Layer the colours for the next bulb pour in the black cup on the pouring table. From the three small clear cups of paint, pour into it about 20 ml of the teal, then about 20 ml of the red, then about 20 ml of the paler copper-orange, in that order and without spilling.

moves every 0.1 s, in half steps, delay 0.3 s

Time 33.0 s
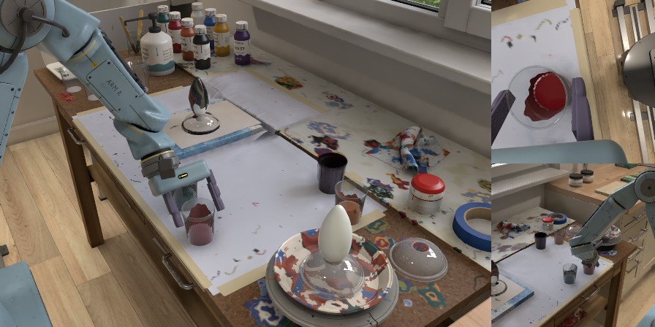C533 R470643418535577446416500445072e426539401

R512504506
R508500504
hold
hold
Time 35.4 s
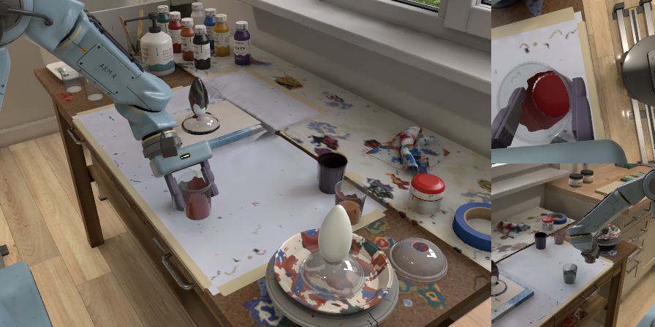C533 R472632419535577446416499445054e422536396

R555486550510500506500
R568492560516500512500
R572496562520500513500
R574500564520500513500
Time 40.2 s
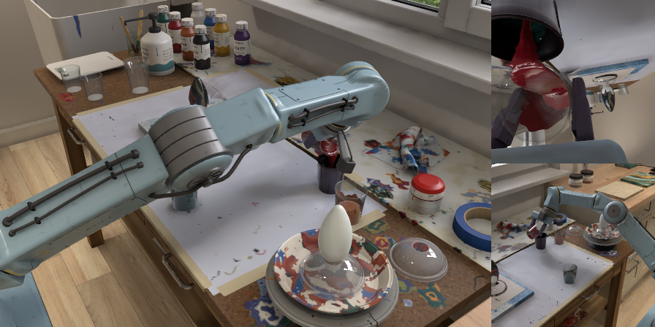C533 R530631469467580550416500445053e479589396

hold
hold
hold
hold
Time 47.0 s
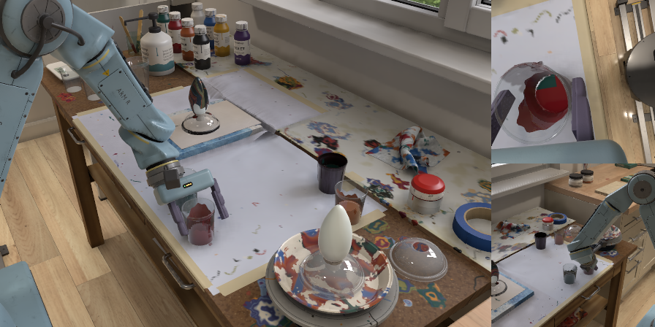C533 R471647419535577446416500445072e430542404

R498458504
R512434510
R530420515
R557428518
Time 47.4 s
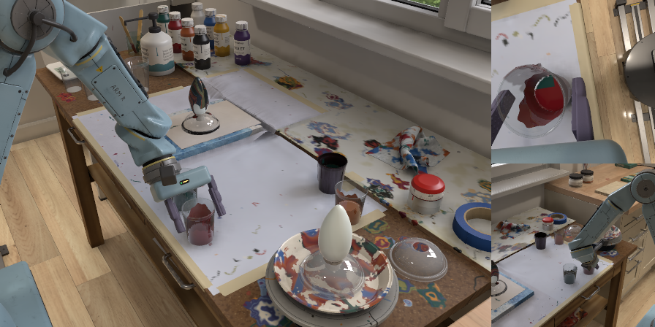C533 R470644419535577446416500445072e428541402

R579444520
R593462521
R599474521
R601486519
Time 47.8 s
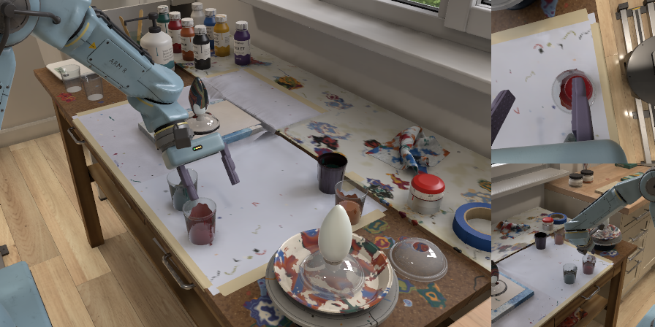C533 R479629422535577446416500445072e423537398

R601494519
R603500519e567544520
R601504519
R601508517
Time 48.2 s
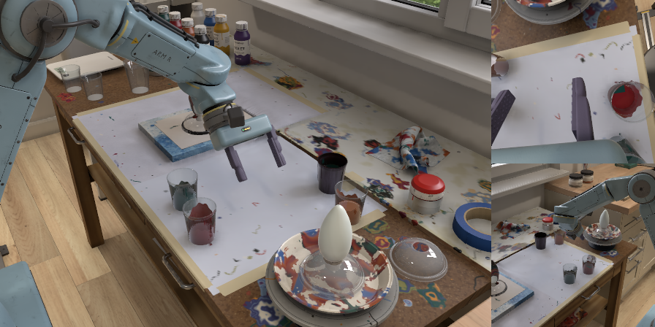C533 R501623427535577446416500445072e433542401

R601516519
R593524517
R580530516
R554530510
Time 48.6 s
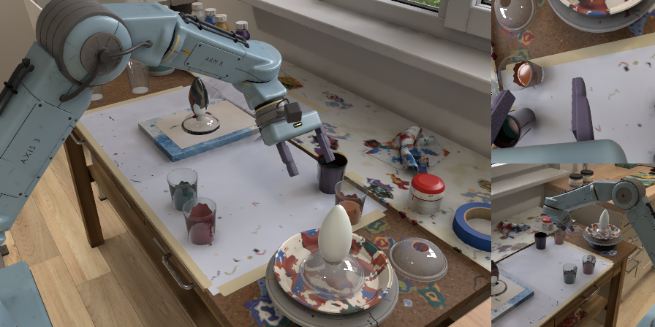C533 R523625431535577446416500446072e447553407

R528526507
R510514504
hold
hold
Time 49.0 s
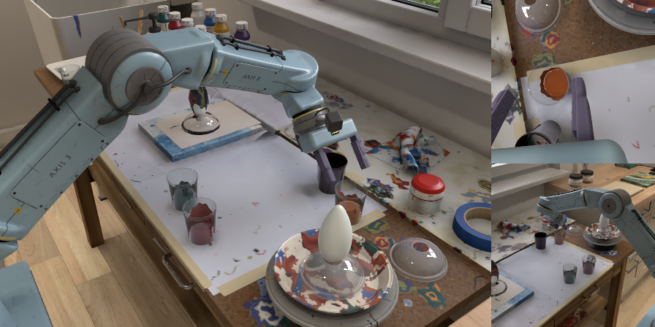C533 R538631434535577446416500446072e458567412

hold
R502510498
R504522494
R506540492
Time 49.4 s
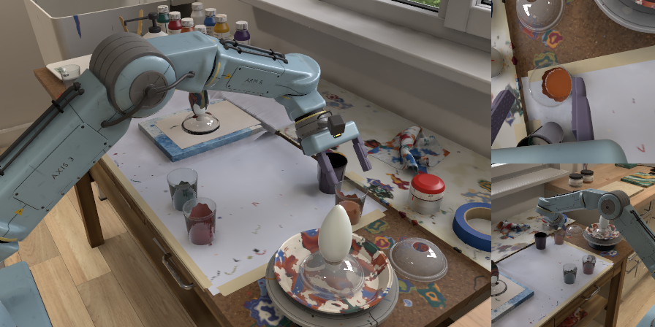C533 R539632434535577446416500445072e459568413

R506548492
R506550492
R504546494
R502538498
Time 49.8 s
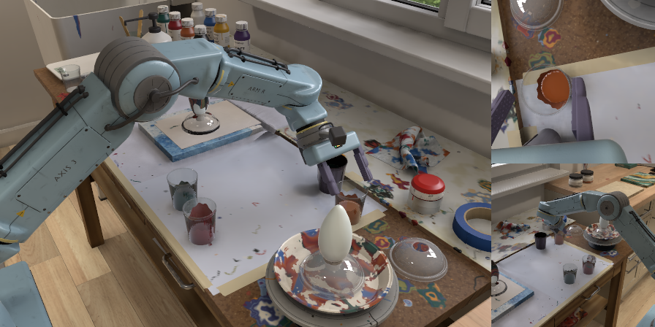C533 R540638433535577446416500445072e461570413

R502522500500500500492
R508508504
R512504508
hold
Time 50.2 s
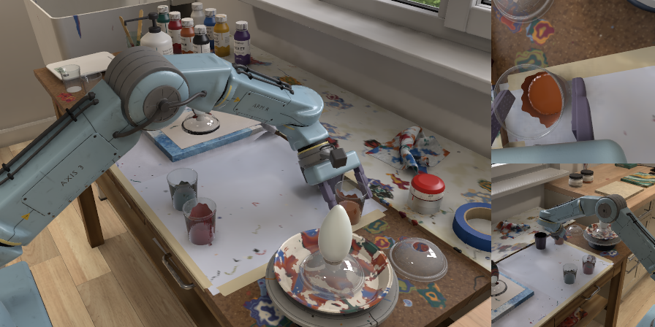C533 R541647432535577446416500445072e464573413

hold
hold
R500500500500500500487
hold
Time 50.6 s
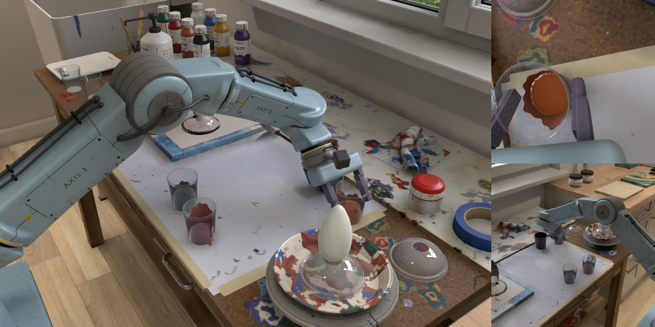C533 R542648433535577446416500445064e465576414

hold
hold
R500492500
R500478500500500500495
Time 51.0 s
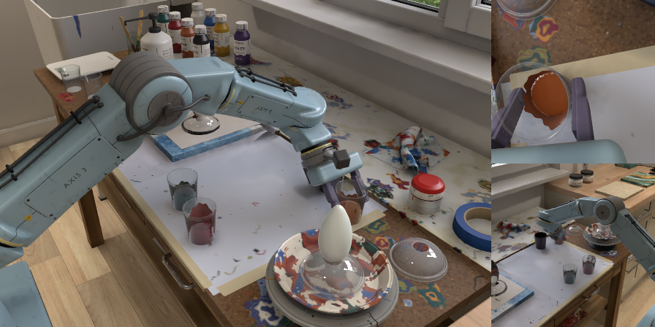C533 R542648433535577446416500445055e465576414

R500458500e494484490
R500440500
R500440498
R500454500
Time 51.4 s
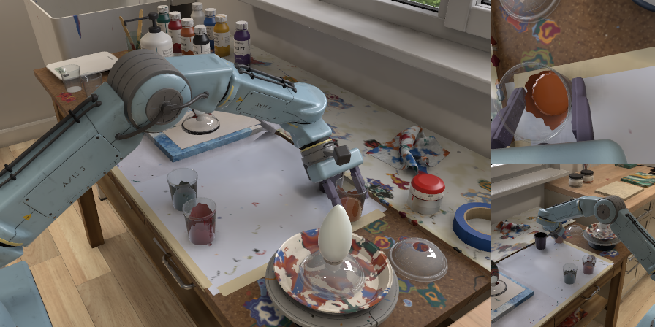C533 R542645433535577446416500445054e464575414

R500474500
R500490500
hold
hold
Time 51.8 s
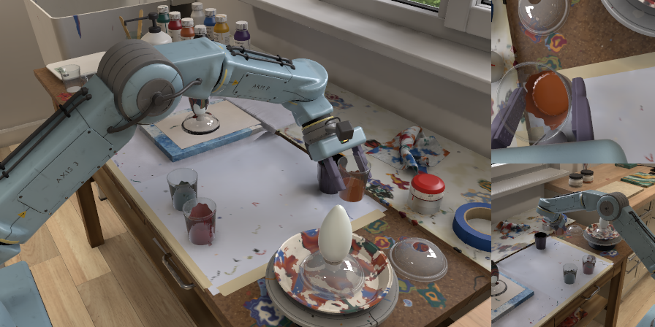C533 R542633433535577446416500445054e462571412

R500486502
R496468508
R489448526504500502500
R481440549510500506500
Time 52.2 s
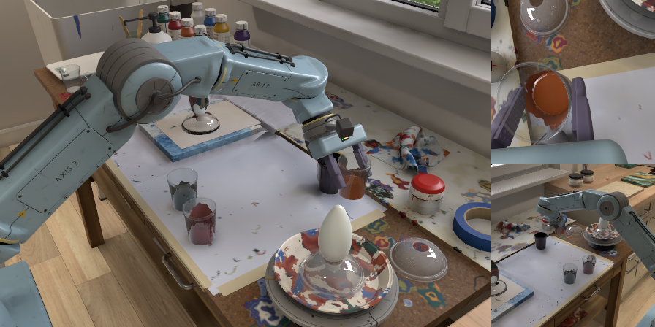C533 R542633433535577446416500445054e462570412

R476452569518500511500
R472472583527500517500
R470492583529500519500
R472506579531500519500
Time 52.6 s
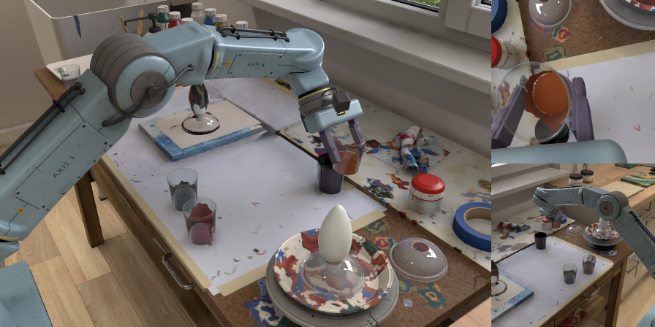C533 R539621440533581451416500445054e459569415

R474522577531500519500
R476538573529500519500
R478552563527500517500
R483560548522500513500
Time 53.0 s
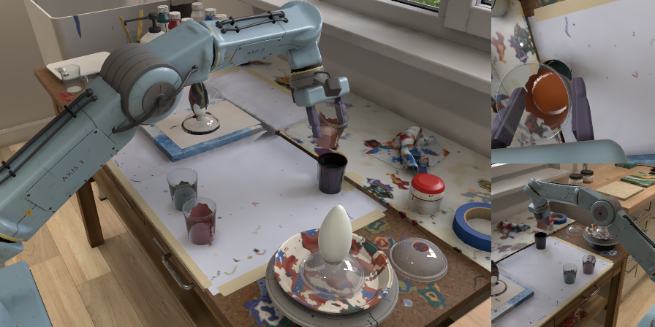C533 R533620459520593470416500445054e460575420

R491550528514500508500
R496534512506500504500
R500516502
hold
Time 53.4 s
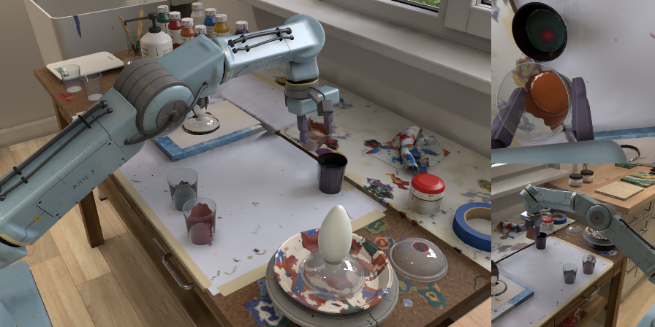C533 R529632471509599487416500445054e464581422

hold
R500500500
hold
hold
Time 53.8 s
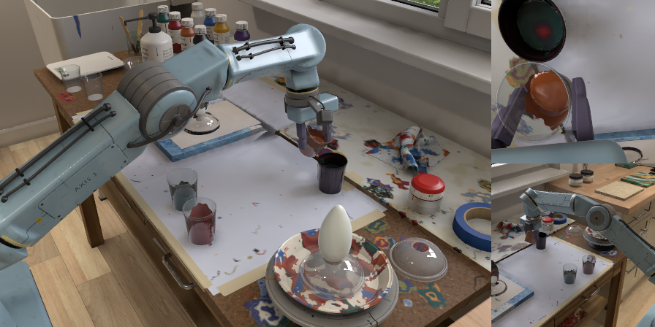C533 R528635472507599489416500445054e465582422

hold
hold
hold
hold
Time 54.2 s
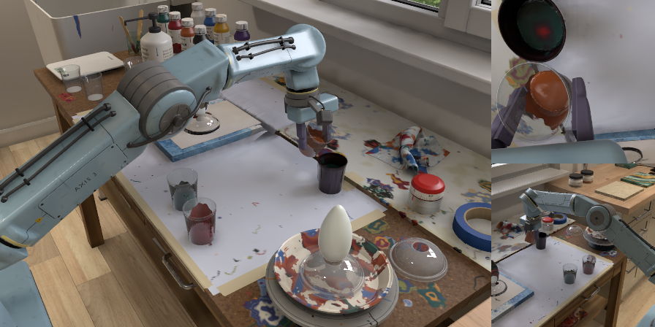C533 R528635472508599489416500445054e465582422

hold
R498496498512500508500
R498494496522500515500
R500492494527500517500e527498455
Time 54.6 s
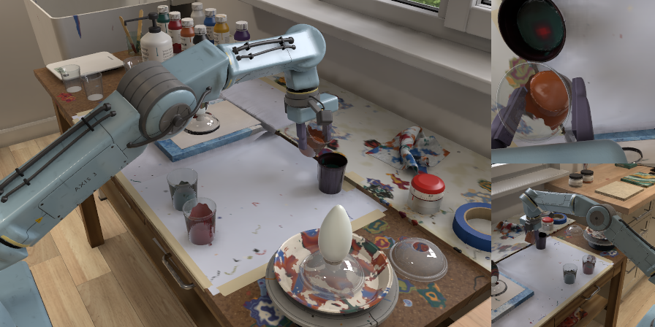C533 R528635472508599489416500445054e465582422

R502496498529500517500
R504494496529500517500
R502494496527500519500
R502494496527500519500
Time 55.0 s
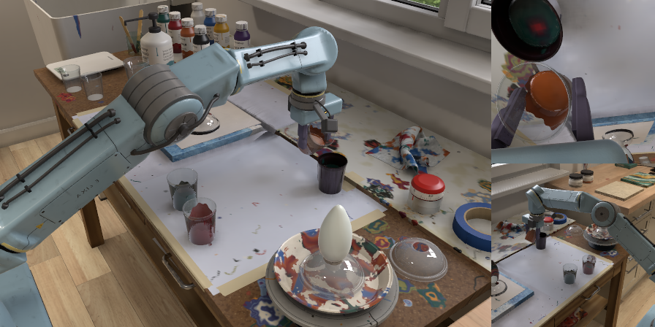C533 R528634471497600505416500445054e468581415

R504496494529500517500
R504496494529500517500
R504496494529500519500
R504496496527500519500
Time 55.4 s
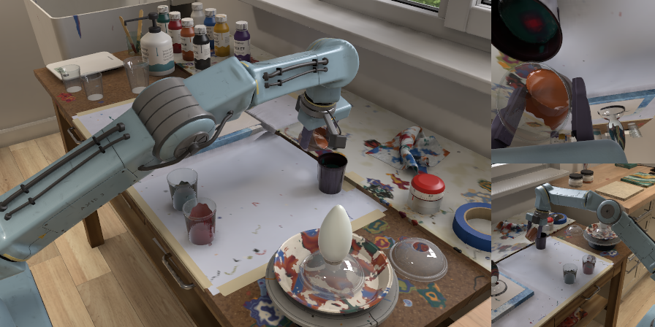C533 R529633470483595525416500445054e473583407

R504496496527500517500
R502496498520500513500
R500494498514500508500
R500498500506500504500
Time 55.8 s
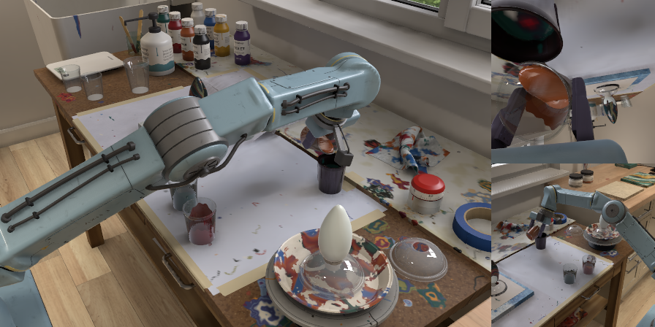C533 R530632469471585544416500445054e478587399

hold
hold
hold
hold
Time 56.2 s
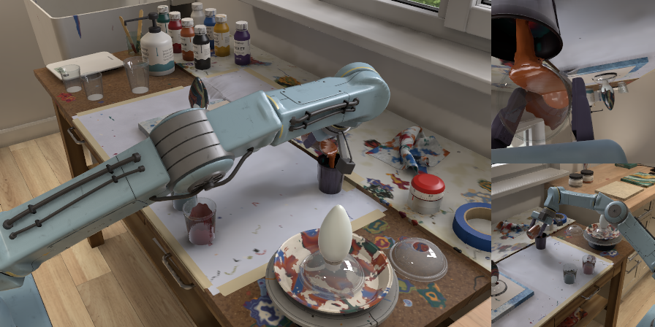C533 R530631469466579551416500445054e480589395

hold
hold
hold
hold
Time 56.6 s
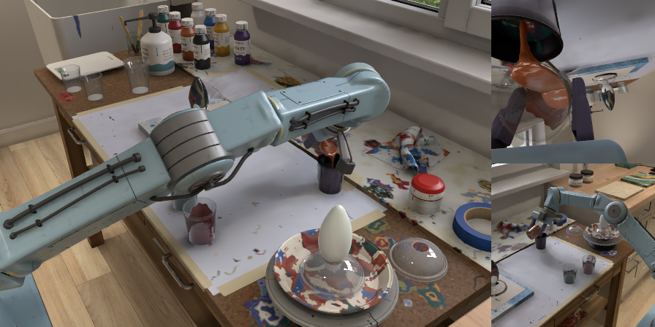C533 R530631469466579551416500445054e480589396

hold
hold
hold
hold
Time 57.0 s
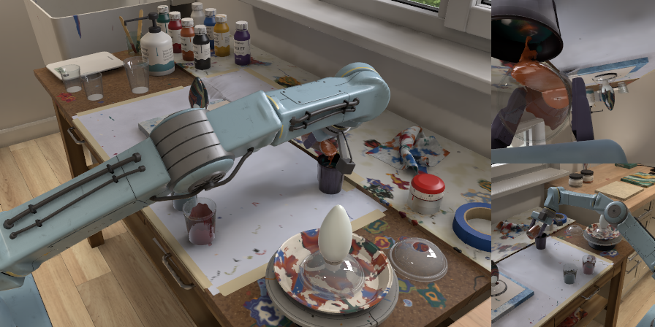C533 R530631469466579551416500445054e480589396

hold
hold
hold
hold
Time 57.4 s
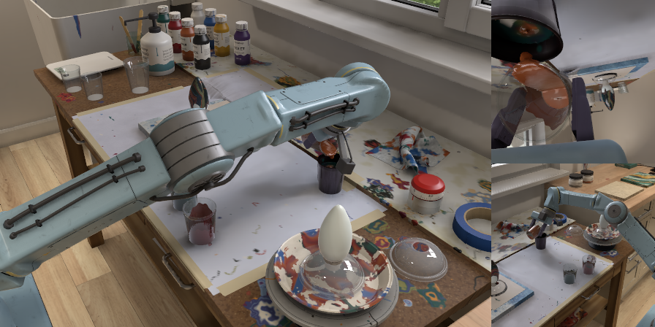C533 R530631469466579551416500445054e480589396

R500500500500500498500
R498502500488500492500
R498504502476500485500
R496504506471500481500
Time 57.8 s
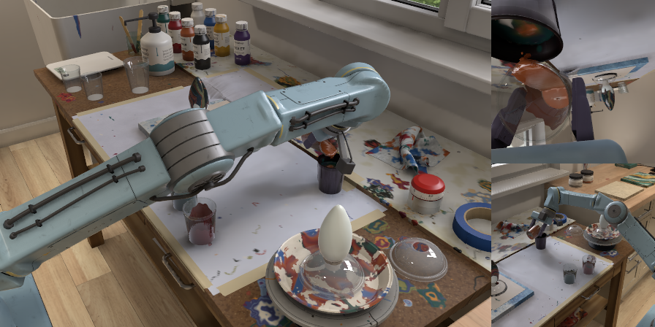C533 R530631469466579551416500445054e480589396

R496504506471500481500
R496504506471500481500
R496506506469500481500
R496504506469500481500
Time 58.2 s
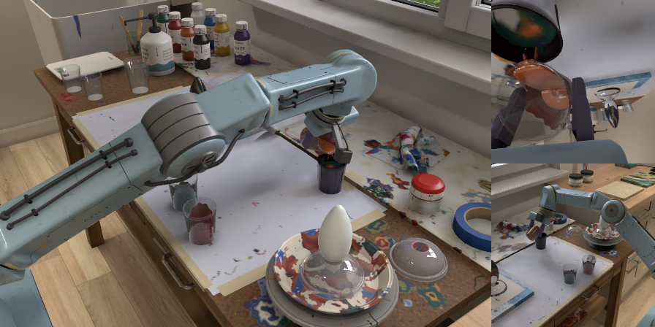C533 R529632469476590537416500445054e477586400

R496504506471500481500
R498504504471500481500
R498506504471500481500
R498506504471500481500
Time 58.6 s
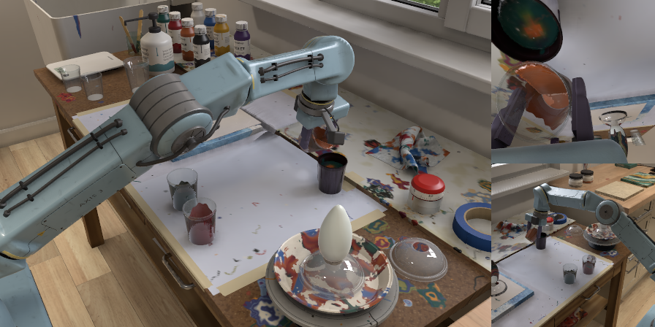C533 R528633471490598515416500445054e472583409

R498504502473500483500
R498502502482500489500
hold
hold
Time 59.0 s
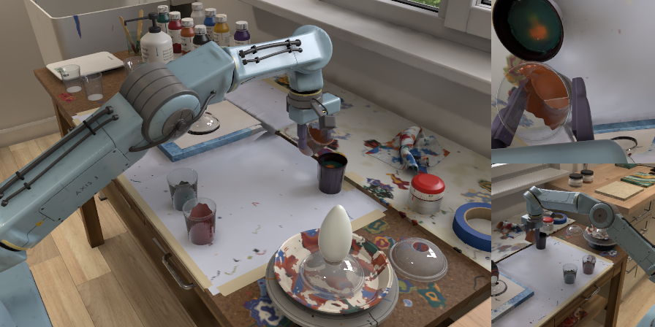C533 R528634471504600494416500445054e467582418

hold
hold
hold
hold
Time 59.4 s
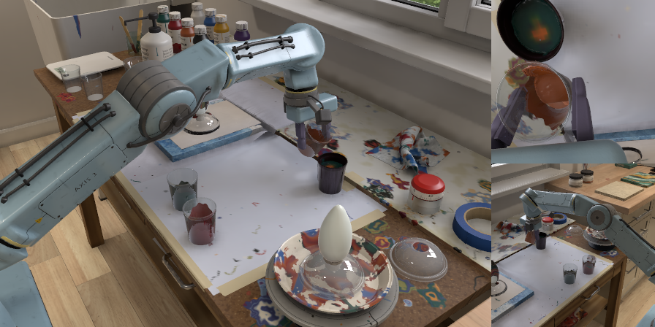C533 R528635472508599488416500445054e465582421

hold
hold
hold
hold
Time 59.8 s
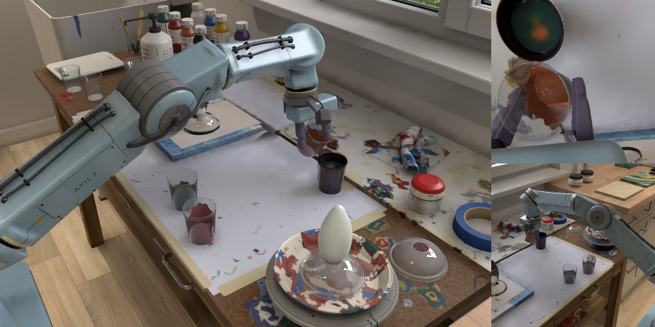C533 R528635472507599488416500445054e465582421

R502486494498500498500
R506472486496500496500
R511460468488500492500
R518456447480500487500
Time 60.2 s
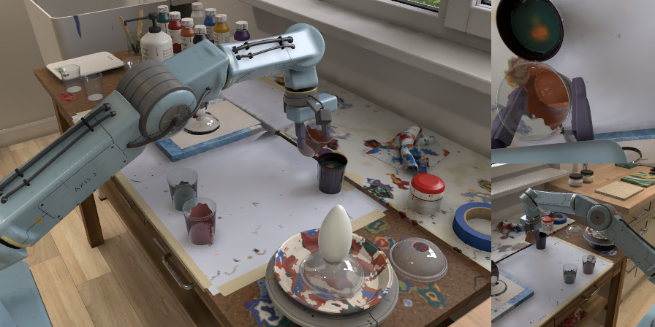C533 R528634471508599488416500445054e465582421

R522460435475500483500
R524474431471500483500
R526486433469500483500
R524494435471500481500
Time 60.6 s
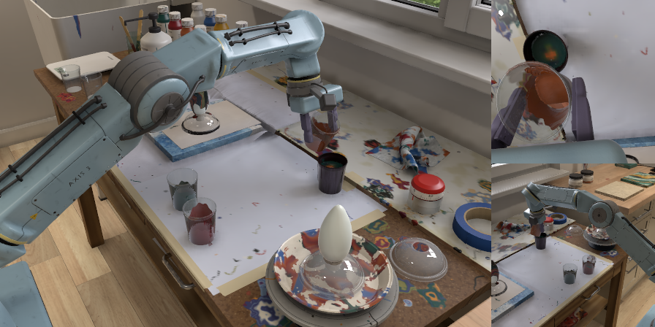C533 R531626463515596477416500445054e463578420

R524504431471500481500
R524518431473500483500e497484482
R524540435480500487500e507494478
R522560441488500490500
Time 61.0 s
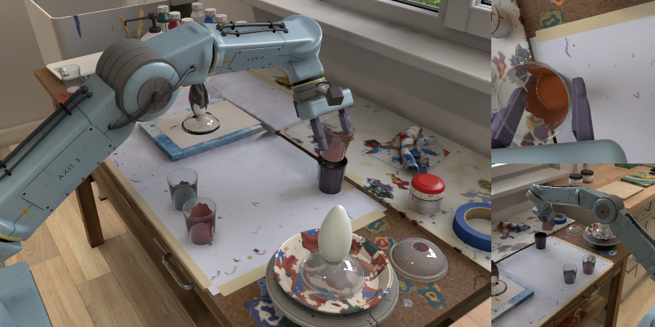C533 R537623448528586457416500445054e460572418

R515572462494500496500
R507572482
R504564494
R502550496
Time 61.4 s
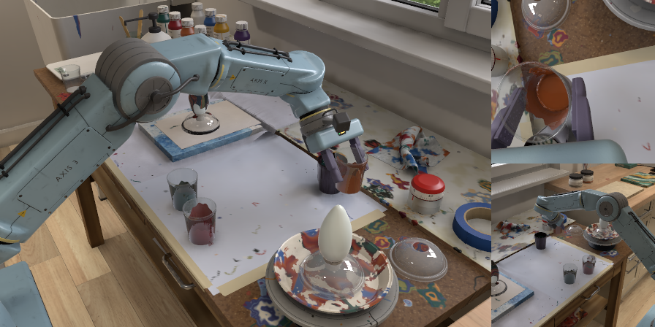C533 R542633434535577446416500445054e461571414

R500534500
R500520500500500500518
R498508500
hold
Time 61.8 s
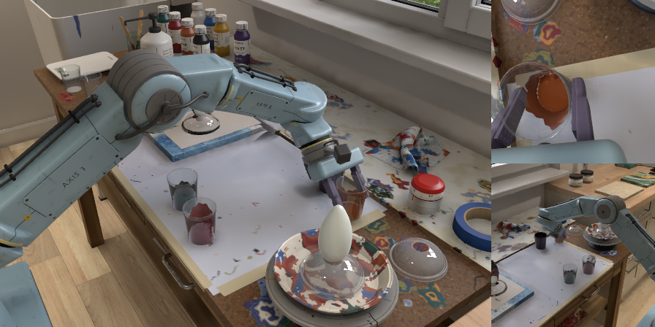C533 R542646433535576446416500445054e464575414

hold
hold
hold
hold
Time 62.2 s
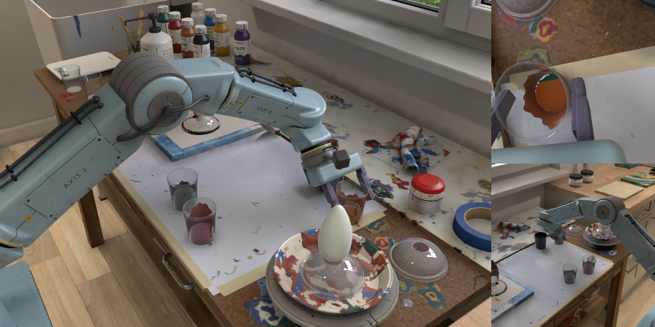C533 R542648433535576446416500445072e465576414

hold
hold
R496498496
R492494494
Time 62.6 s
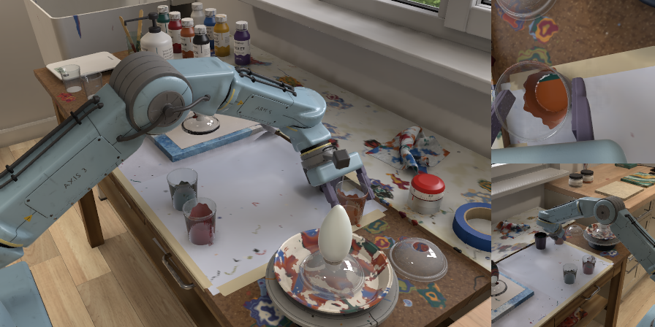C533 R542648433535576446416500445072e465576414

R492478496
R496462498
R498436500
R496416500
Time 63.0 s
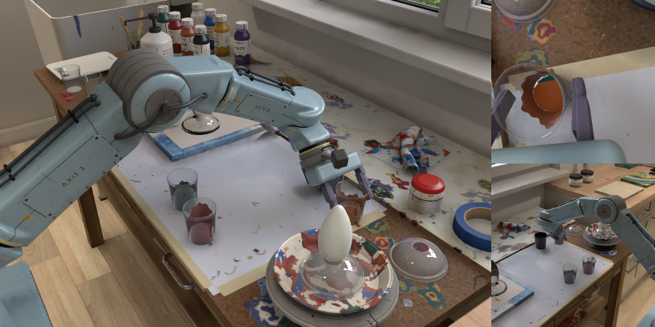C533 R541647432535576446416500445072e464574413

R488406500
R480408499e472460485
R468418499
R462430499
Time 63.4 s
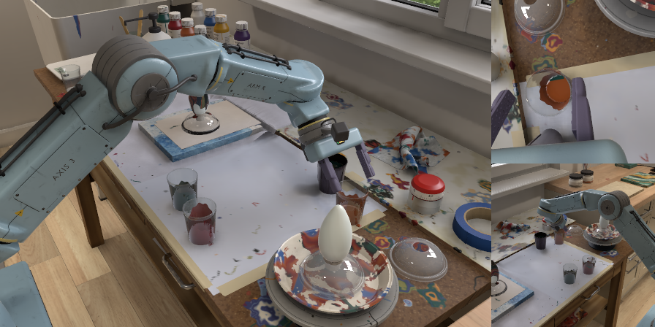C533 R540631432535577446416500445072e460569412

R466452501
R476474499
R488490498
hold
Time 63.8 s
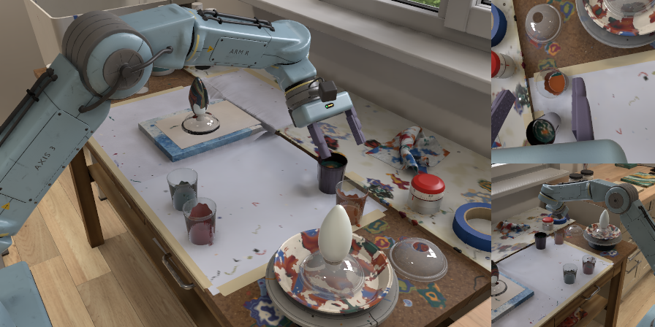C533 R533614432535576446416500445072e453560410

hold
hold
hold
hold
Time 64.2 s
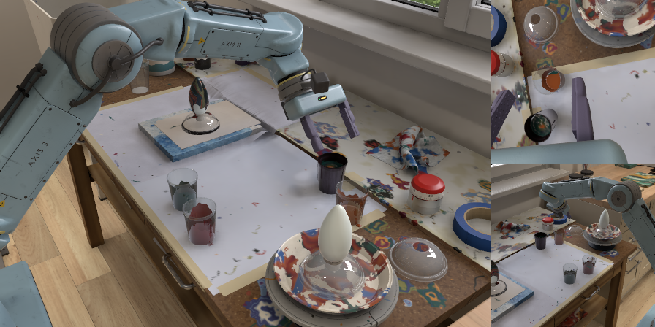C533 R531612432535576446416500445072e450557409

hold
hold
hold
hold
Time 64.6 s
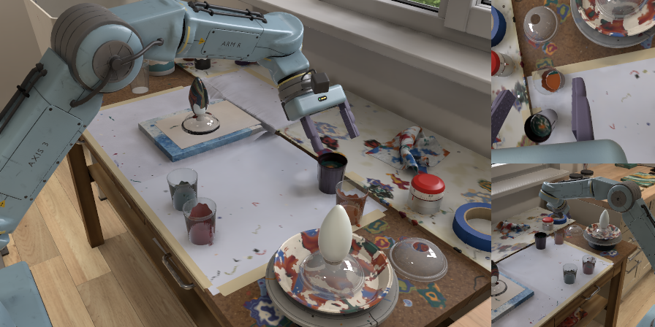C533 R531612432535576446416500445072e450557409

hold
hold
hold
hold
